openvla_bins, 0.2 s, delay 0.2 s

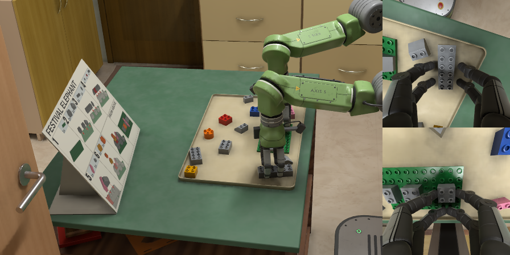R 285 -12 1829, 14 85 51, 21 -53 82, 28, tips 18 -21 145, 18 23 146, -18 7 142, -18 -6 142. L 227 112 1639, 8 85 53, 1 53 -85, 42, tips 18 29 147, 18 -29 146, -18 -29 147, -18 29 147. Base. Camera 1762, -7 -85 -53

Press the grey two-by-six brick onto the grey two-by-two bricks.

128 124 126 128 128 128 83 128 120 128 128 134 128 128 141 130 128 115 130 128 124 126 128 128 128 26 128 128 127 128 129 126 128 130 126 128 126 126 128 128 128
